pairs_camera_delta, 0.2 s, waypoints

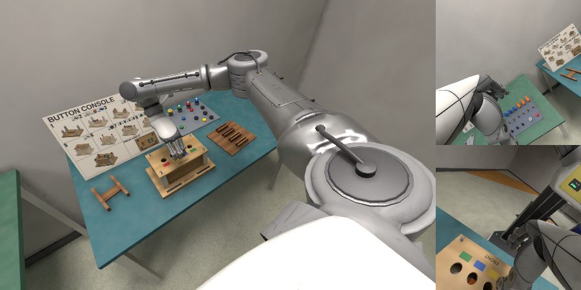R -161 11 702, 1 66 75, 62 58 -53, 65, tips 12 10 134, 25 91 136, 7 91 136, -11 92 131. L -608 208 -10, 0 68 73, 62 58 -54, 104, tips 9 10 133, 25 -112 135, 7 -113 135, -11 -113 131. Base. Head -38 47. Camera 1516, 1 -68 -73

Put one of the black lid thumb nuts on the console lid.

R: position x=+2 y=-1 z=+2 rotation rx=-0.1 ry=-0.1 rz=+0.1 grip=-1 thumb thumb_x=+0 thumb_y=+0 thumb_z=+0 index index_x=+0 index_y=+1 index_z=+0 middle middle_x=+0 middle_y=+0 middle_z=+0 ring ring_x=+0 ring_y=+0 ring_z=+0 | L: position x=+2 y=-3 z=+1 rotation rx=-0.2 ry=-0.1 rz=+0.1 | base forward=+4 left=-24 turn_left=+1.0 | head pan=+0.1 tilt=+0.0
